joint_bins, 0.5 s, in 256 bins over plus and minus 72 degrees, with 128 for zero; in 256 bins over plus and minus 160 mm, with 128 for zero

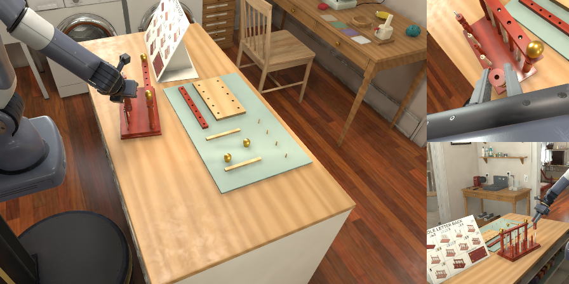R joints 13 18 118 58 48 -116, 417 60 193, 32 57 -76, 87 -49 0, 23. Torso joints 575. Base. Camera 288 -871 891, 31 63 -71, 91 -40 4

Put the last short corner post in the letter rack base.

125 127 132 129 127 125 1 128 128 128 128
